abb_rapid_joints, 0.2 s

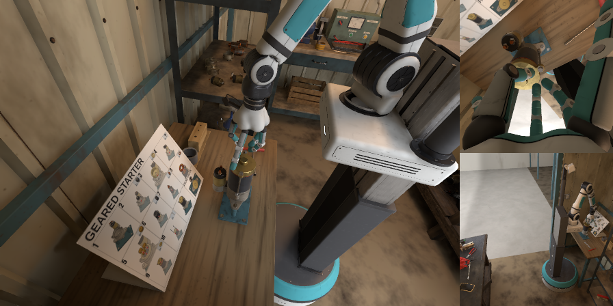R joints -26 13 137 1 30 -165, 374 159 1049, -1 1 -100, -98 -19 0, 19, tips 0 -18 146, 113 -37 129, 10 14 146, -10 14 146, -112 -36 130. Torso joints 832. Camera 325 665 1498, 14 -70 -70, -96 -27 8
MoveAbsJ [-26.4,13.2,137.3,1.1,29.5,-165.4], vmax, fine, tool0;
g_MoveTo 19.3;
Set_thumb [0.0,-17.9,146.3];
Set_index [112.5,-37.2,129.1];
Set_middle [10.3,14.2,146.2];
Set_ring [-10.0,14.4,146.2];
Set_little [-112.1,-36.0,130.0];
Set_torso [832.0];

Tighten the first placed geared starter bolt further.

MoveAbsJ [-25.2,16.0,137.7,0.0,26.6,-163.8], vmax, fine, tool0;
g_MoveTo 19.2;
Set_index [112.6,-37.2,129.1];
Set_middle [11.2,14.2,146.6];
Set_ring [-9.5,14.4,147.0];
Set_little [-113.4,-36.4,129.1];
